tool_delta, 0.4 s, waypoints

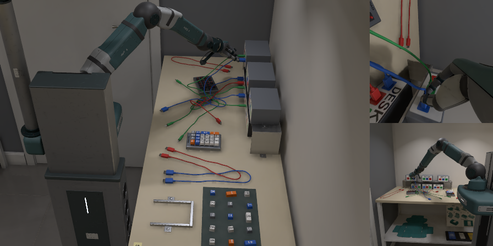R 244 1035 1876, 79 62 -3, 6 -2 100, 0, tips 17 39 124, 17 56 125, 6 45 63. Base. Camera 1184, 0 60 80, 100 0 0

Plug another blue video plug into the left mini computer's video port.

R499501501499500500519t497483500i498515499m500498510 B500500498
